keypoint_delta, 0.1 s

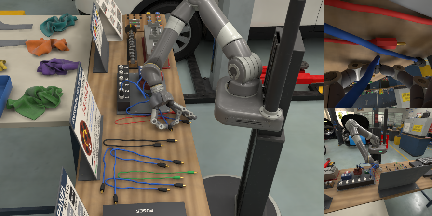R 76 1165 1421, 34 76 -55, 91 -13 39, 9, tips 0 -19 157, 30 120 161, 0 13 159, -30 120 161. Base. Camera 1171, 2 60 80, 100 -3 0

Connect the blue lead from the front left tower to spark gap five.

R500496500508498503491500496t500512494i500492506m500482489r500492506 B500500500
